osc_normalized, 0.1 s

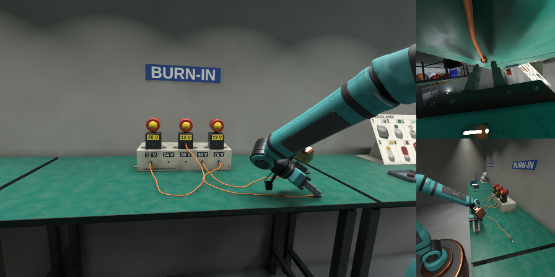R 448 18 828, 6 -82 -57, 100 7 0, 25. Camera -256 401 1132, 98 -2 -19, -1 -100 3

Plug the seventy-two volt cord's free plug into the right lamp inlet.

[0.002, 0.000, -0.012, 0.000, 0.000, 0.000, 0.55]
